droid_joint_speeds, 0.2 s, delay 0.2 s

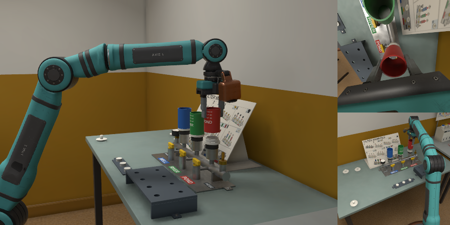R joints 13 19 68 0 94 69, 822 -181 235, 0 0 -100, 99 13 0, 57. Camera 380 -1315 439, 24 96 -16, 97 -24 0

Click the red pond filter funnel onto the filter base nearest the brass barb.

[0.00, 0.00, 0.00, 0.00, 0.00, 0.00, 0.57]
